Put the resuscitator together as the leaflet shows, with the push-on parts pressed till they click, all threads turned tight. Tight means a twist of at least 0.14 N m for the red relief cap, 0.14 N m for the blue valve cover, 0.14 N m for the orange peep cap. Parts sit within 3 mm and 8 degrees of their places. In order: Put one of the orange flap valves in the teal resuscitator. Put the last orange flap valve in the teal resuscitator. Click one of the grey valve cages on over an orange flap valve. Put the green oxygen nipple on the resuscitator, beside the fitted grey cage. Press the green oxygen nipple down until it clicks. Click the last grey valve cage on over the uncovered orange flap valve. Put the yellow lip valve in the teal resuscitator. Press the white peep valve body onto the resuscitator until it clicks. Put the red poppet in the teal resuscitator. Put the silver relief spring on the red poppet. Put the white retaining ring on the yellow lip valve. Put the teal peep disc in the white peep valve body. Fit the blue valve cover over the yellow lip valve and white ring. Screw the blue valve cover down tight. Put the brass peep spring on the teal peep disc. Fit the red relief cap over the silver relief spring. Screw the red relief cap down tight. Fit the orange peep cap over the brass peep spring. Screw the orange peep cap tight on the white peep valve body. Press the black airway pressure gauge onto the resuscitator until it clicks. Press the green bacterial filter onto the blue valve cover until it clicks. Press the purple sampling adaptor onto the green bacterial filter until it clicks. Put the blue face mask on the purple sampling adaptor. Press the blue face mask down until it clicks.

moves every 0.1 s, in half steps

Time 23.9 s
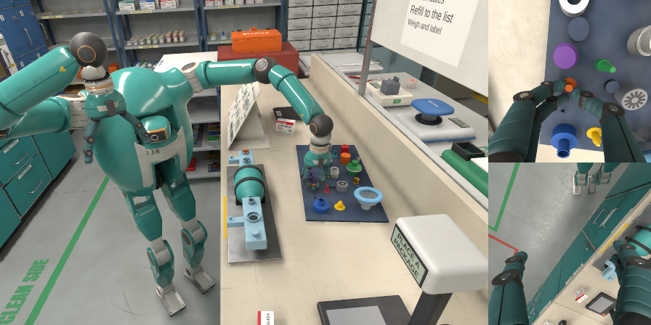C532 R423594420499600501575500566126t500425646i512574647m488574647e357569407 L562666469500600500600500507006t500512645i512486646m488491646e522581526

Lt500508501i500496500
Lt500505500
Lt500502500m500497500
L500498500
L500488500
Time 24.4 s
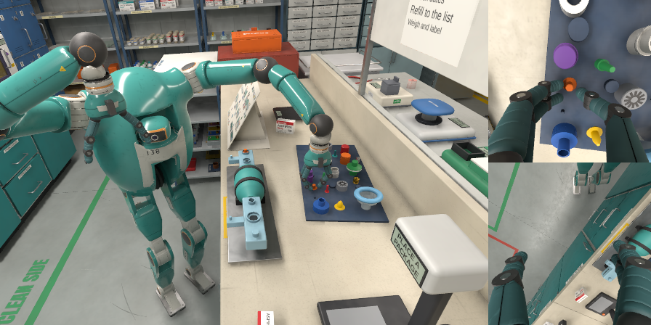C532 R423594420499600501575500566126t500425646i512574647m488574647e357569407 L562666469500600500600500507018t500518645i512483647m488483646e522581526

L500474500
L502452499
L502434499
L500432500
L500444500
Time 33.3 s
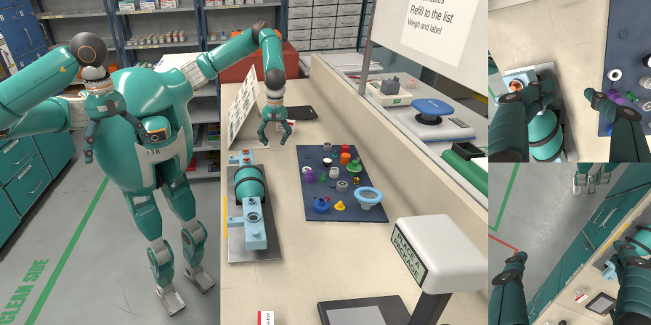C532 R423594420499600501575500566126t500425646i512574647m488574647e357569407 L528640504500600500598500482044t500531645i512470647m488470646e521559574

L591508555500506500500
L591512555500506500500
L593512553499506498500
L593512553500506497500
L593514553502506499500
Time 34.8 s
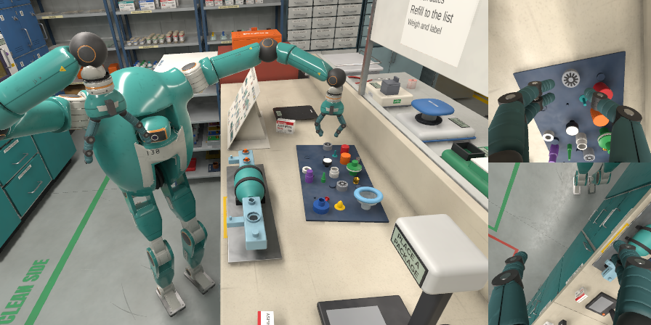C532 R423594420499600501575500566126t500425646i512574647m488574647e357569407 L588653541499600500595501469044t500531645i512470647m488470646e526575577

L503506503
hold
hold
hold
hold
L502514499
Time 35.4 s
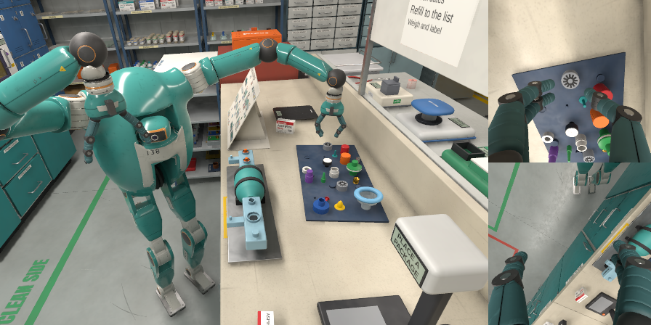C532 R423594420499600501575500566126t500425646i512574647m488574647e357569407 L588653541500600500595500469044t500531645i512470647m488470646e526575577

L503528497
L503544500
L503550500t500496500i500504500m500504500
L501546502t500495500i500505500m500505500
L500534500t500495500i500505500
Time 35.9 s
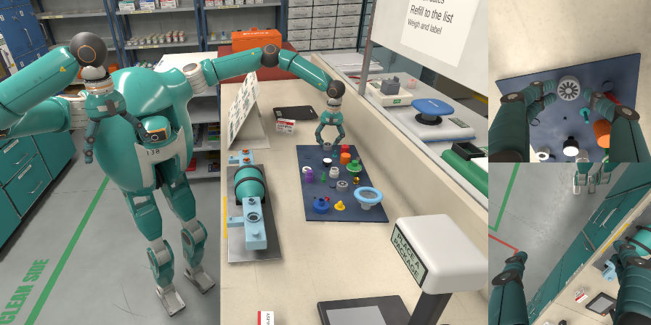C532 R423594420499600501575500566126t500425646i512574647m488574647e357569407 L589664541500600500595501469039t500528645i512472647m488472646e528580574

L500518500t500495500i500505500m500505500
Lt500495500i500505500m500504500
Lt500500501i500502500m500504500
Lt500497499i500502499m500502499
Lt500490497i500507498m500506499
Lt500484494i500511497m500510497
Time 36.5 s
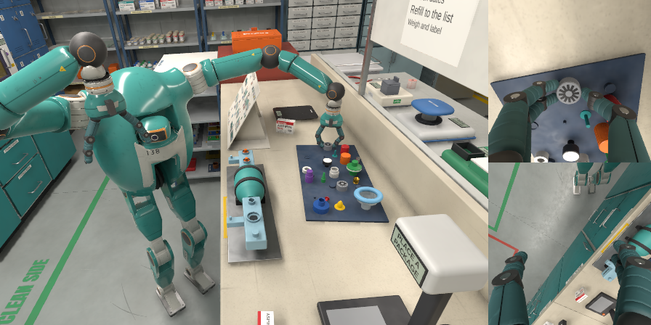C532 R423594420499600501575500566126t500425646i512574647m488574647e357569407 L589666541500600500595500469031t500525646i512476647m488476646e528581574

Lt500483494i500512497m500511497
Li500514496m500513496
L500498500
L499484498
L492470496
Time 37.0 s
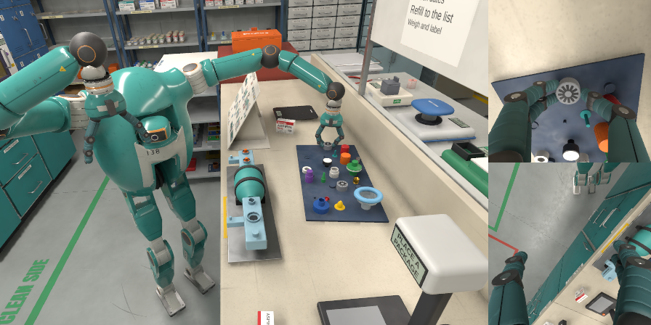C532 R423594420499600501575500566126t500425646i512574647m488574647e357569407 L589665541500600500595500470029t500523645i512477647m488477646e528580574

L463458486500502500500e486460524
L432454473
L410454465
L401460462
L399464461500500500500
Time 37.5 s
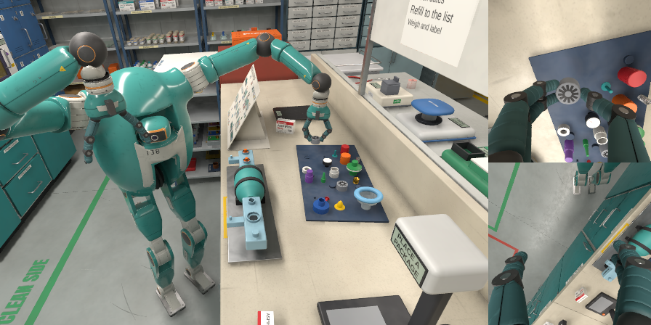C532 R423594420499600501575500566126t500425646i512574647m488574647e357569407 L574655535500600500595500469029t500523645i512477647m488477646e523571584

L397466460
L397468460500502500500
L397472460
L399472461
L397474460e495484491
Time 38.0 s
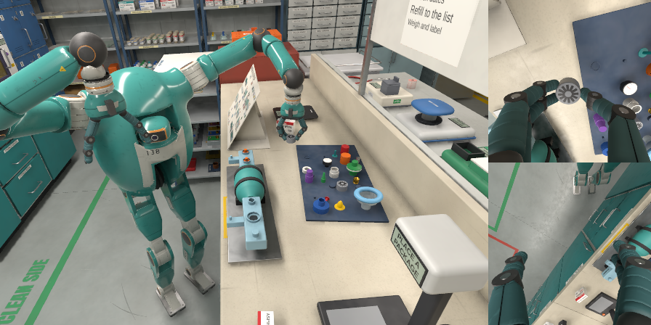C532 R423594420499600501575500566126t500425646i512574647m488574647e357569407 L544645522501600500595499468029t500523645i512477647m488477646e519568590

L397476460e497480484
L395476460e498476473
L396480461501502502500
L397480460
L406486464
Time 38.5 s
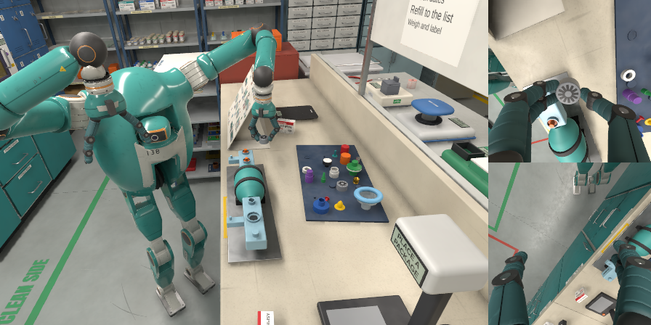C532 R423594420499600501575500566126t500425646i512574647m488574647e357569407 L519640512501600500594499467029t500523645i512477647m488477646e520561583

L418490469
L439498475
L458502483
L477506491
L489506496e498492491
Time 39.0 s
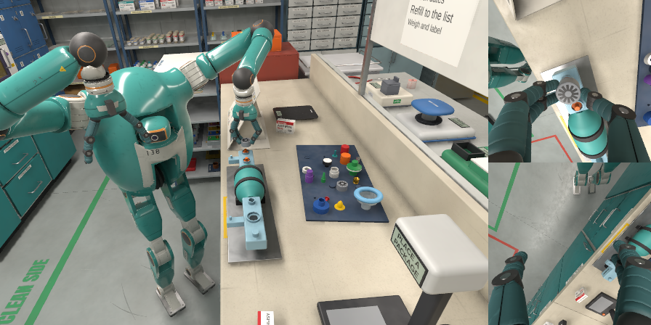C532 R423594420499600501575500566126t500425646i512574647m488574647e357569407 L501639505501600501594500467029t500523645i512477647m488477646e520558573

L496506498
hold
hold
L500500500
hold
hold
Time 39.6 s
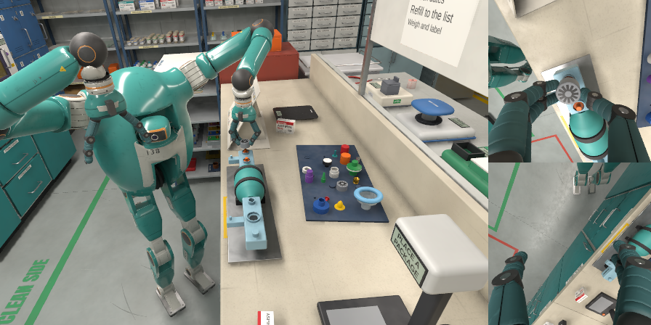C532 R423594420499600501575500566126t500425646i512574647m488574647e357569407 L501639505500600500594500467029t500523645i512477647m488477646e520557572

L502506499501500502500
L500514497503500503500
L500520497503500503500
L502522496503500503500
L502520499
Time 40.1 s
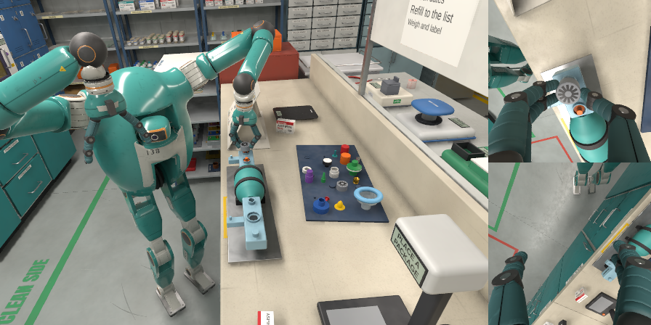C532 R423594420499600501575500566126t500425646i512574647m488574647e357569407 L501643504498600502594502467029t500523645i512477647m488477646e521558570

L500518500
L500516500
L500512500
hold
L501508502
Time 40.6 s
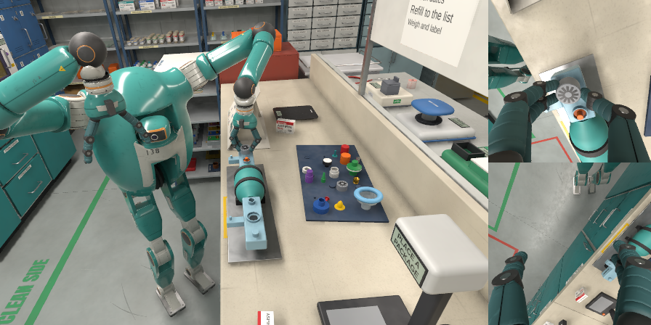C532 R423594420499600501575500566126t500425646i512574647m488574647e357568407 L501646504498600502594503467029t500523645i512477646m488477646e522559569

hold
hold
Lt500480492i500516495m500515495
L501512502t500470485i500524491m500524491
L500518503t500466482i500528489m500527489
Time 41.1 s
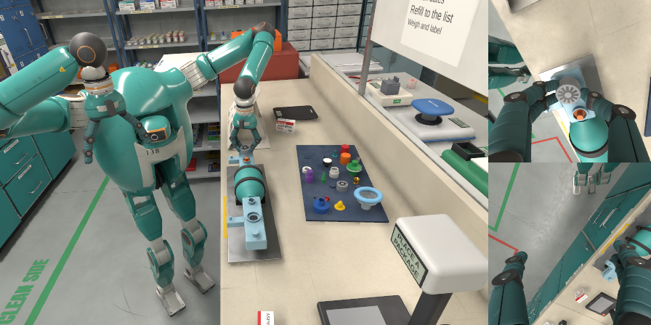C532 R423594420499600501575500566126t500425646i512574647m488574647e357569407 L501646504498600502594503467028t500522644i512477646m488477646e522559568

L500520503m500528489
L500522503
L501524504
L501524504
L500516500
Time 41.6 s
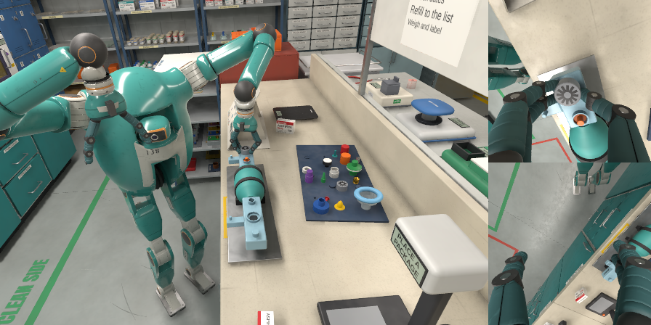C532 R423595420499600501575500566126t500425646i512574647m488574647e357569407 L501649504498600503594503467027t500521644i512476646m488478646e522560568

L498514501
hold
hold
L500500503
L500486503
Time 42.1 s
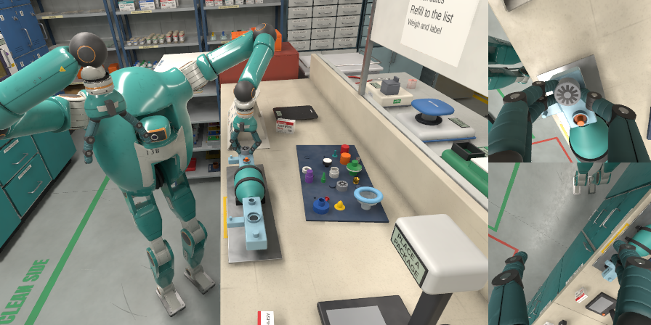C532 R423595420499600501575500566126t500425646i512574647m488574647e357569407 L501649504498600502594503467027t500521644i512476646m488478646e522560568

L500486503
hold
hold
hold
L500490500500500500500t500474488i500522492m500521492
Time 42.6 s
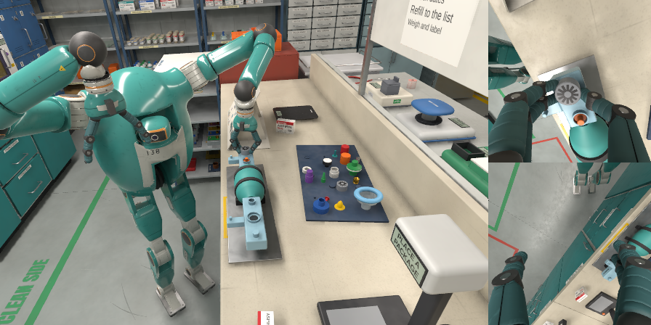C532 R423594420499600501575500566126t500425646i512574647m488574647e357568407 L501648504498600502594503467028t500522644i512476647m488478646e522560568

L500490500500498500500t500491497i500508498m500507498
Lt500501500i500499500m500499500
Lt500502500i500498500m500498500
Lt500502500i500497500m500497500
Lt500503500i500496500m500497500
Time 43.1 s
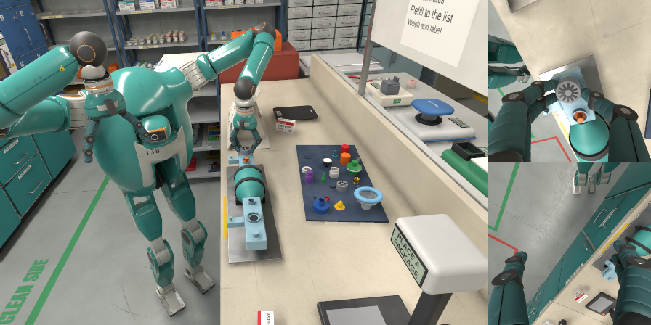C532 R423594420499600501575500566126t500425646i512574647m488574647e357568407 L501647504498600502595503468034t500525645i512474647m488475647e522560569

Lt500506500i500496499m500495499
Li500497500m500496500
hold
L500498503m500499500
L501484502499500498500t500501501
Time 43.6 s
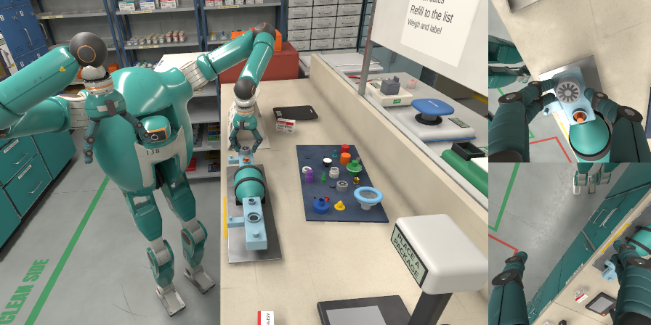C532 R423594420499600501575500566126t500425646i512574647m488574647e357569407 L501647504498600502595503468044t500531645i512470647m488470647e522560569

L507468496497504497500
L531460487497516497500
L558462479497528497500t500495500i500506500m500505500
L575476475497534500500t500488500i500513500m500512500
L581492473498538501500t500495499i500504499m500504500
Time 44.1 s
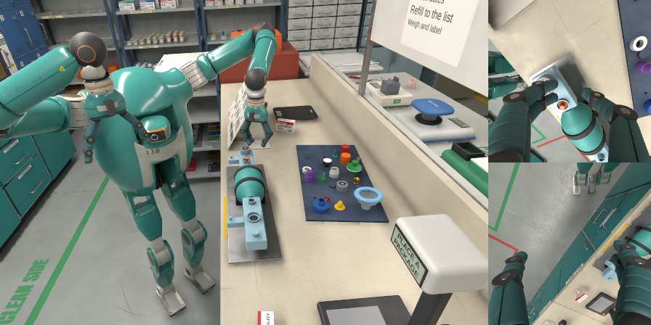C532 R423594420499600501575500566126t500425646i512574647m488574647e357568407 L514638500499600500586500449030t500524646i512477647m488477647e521559572

L582502471500540500500t500483494i500513496m500513496
L581506470500540500500t500495500i500504500m500505500e507508471
L581510470500538500500t500489497i500510498m500509498
L583512468499538498500t500503503i500500502m500499502
L582514471499540498500t500492497i500507498m500506498
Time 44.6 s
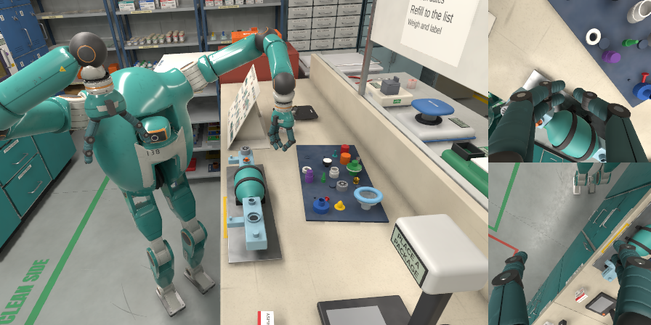C532 R423594420499600501575500566126t500425646i512574647m488574647e357569407 L534640493499600500565501424012t500514643i512485645m488485645e524563564

L582518471499540498500t500505502i500497501m500497501
L582520471500540500500
L581522470500540500500
L581524470499538498500m500498501
L580526471499538498500
